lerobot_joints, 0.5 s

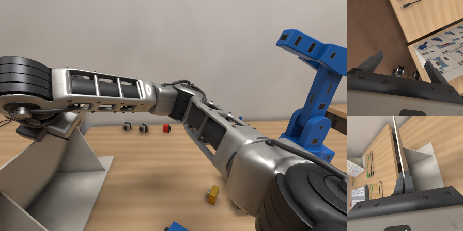R joints 93 32 -74 110 -130 103 123, 532 -133 250, 71 -17 -68, -62 -60 -50, 3. L joints 128 48 -92 110 -74 99 -110, 410 191 311, 31 3 -95, 13 -99 1, 110. Torso joints 237. Base. Head -50 25. Camera 99 -71 443, 58 -69 -42, -77 -64 0
{"right_j1.pos": 93.1, "right_j2.pos": 32.2, "right_j3.pos": -73.8, "right_j4.pos": 109.6, "right_j5.pos": -129.9, "right_j6.pos": 102.6, "right_j7.pos": 122.9, "right_grip.pos": 3, "left_j1.pos": 128.3, "left_j2.pos": 47.8, "left_j3.pos": -92.2, "left_j4.pos": 110.0, "left_j5.pos": -73.9, "left_j6.pos": 98.9, "left_j7.pos": -110.1, "left_grip.pos": 100, "t1.pos": 237.2, "forward.pos": 0.0, "left.pos": 0.0, "turn_left.pos": 0.0, "pan.pos": -50.0, "tilt.pos": 25.0}

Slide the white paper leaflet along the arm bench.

{"right_j1.pos": 93.0, "right_j2.pos": 32.0, "right_j3.pos": -73.8, "right_j4.pos": 109.5, "right_j5.pos": -130.1, "right_j6.pos": 103.0, "right_j7.pos": 123.4, "right_grip.pos": 39, "left_j1.pos": 128.3, "left_j2.pos": 47.8, "left_j3.pos": -92.2, "left_j4.pos": 110.0, "left_j5.pos": -73.9, "left_j6.pos": 98.9, "left_j7.pos": -110.1, "left_grip.pos": 100, "t1.pos": 237.3, "forward.pos": 0.0, "left.pos": 0.0, "turn_left.pos": 0.0, "pan.pos": -50.0, "tilt.pos": 25.0}
